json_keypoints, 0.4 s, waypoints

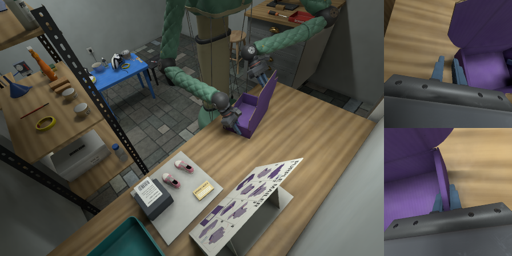R 696 -296 26, 48 28 -83, 51 -86 1, 9. L 550 -33 123, 70 13 -70, 20 -98 2, 18. Base. Camera 1234 -705 860, -63 18 -76, 41 90 -13
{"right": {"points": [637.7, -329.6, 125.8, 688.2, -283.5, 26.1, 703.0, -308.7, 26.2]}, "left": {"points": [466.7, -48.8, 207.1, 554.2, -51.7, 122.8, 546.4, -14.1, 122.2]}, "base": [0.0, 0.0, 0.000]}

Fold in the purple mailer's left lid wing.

{"right": {"points": [635.5, -329.0, 106.7, 689.8, -281.8, 9.7, 703.2, -304.5, 9.8]}, "left": {"points": [461.8, 12.9, 210.0, 557.8, -9.8, 139.0, 559.0, 28.5, 138.7]}, "base": [-0.1, 0.1, 0.001]}
